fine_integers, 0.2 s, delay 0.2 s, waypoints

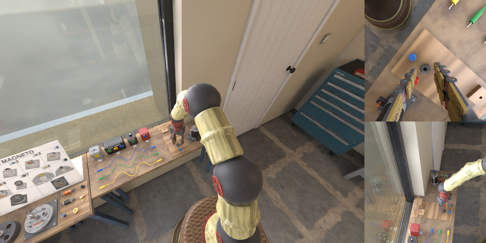R 609 65 56, 0 0 -100, 56 83 0, 40. Camera 54 174 952, 63 -16 -76, -24 -97 0
60928,6494,5648,-9160,-30022,-4,4040

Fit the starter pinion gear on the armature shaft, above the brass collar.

61058,6393,2631,-9157,-30012,2,3739
